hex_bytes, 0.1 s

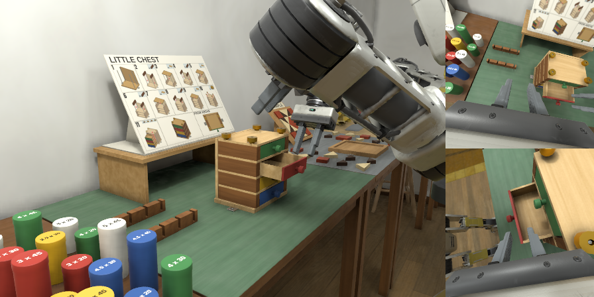R 215 235 953, -33 86 -39, -77 -1 64, 32. L 83 92 740, -54 74 40, 60 0 80, 32. Base. Camera 383, 0 23 97, 100 0 0

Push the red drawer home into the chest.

8497E47D075582F904B4D800800800800800800B4A800800800
